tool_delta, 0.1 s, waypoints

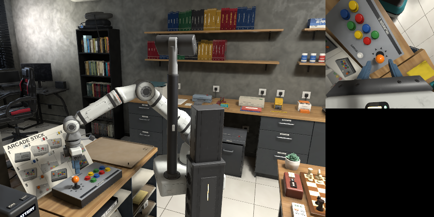R -419 582 1024, -1 100 0, 54 1 -84, 50. Base. Camera 1533, 0 27 96, 100 0 0

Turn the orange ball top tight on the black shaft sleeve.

R537506445500500499500 B500500500
